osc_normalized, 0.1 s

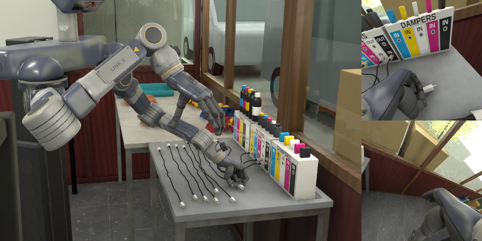R 520 -212 395, 0 0 -100, 100 0 0, 96, tips 15 -12 123, 21 106 124, 4 106 125, -13 107 122, -28 104 102. L 541 309 -2, 26 -27 -93, -71 -70 0, 0, tips 17 -38 105, 19 -52 106, 6 -44 69, -10 -40 61, -21 -40 55. Base. Camera 796 -1157 692, -31 91 -28, 95 32 0

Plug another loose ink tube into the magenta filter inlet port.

[0.000, 0.000, 0.000, 0.000, 0.000, 0.000, -1.00, 0.000, 0.000, 0.000, 0.000, 0.000, 0.000, 0.000, 0.000, 0.000, 0.000, 0.000, 0.000, 0.000, 0.000, 0.000, 0.008, 0.025, 0.080, -0.001, 0.001, 0.062, 1.00, 0.000, 0.000, 0.000, 0.000, 0.000, 0.000, 0.000, 0.000, 0.000, 0.000, 0.000, 0.000, -0.003, 0.001, -0.009, 0.000, 0.000, 0.000]
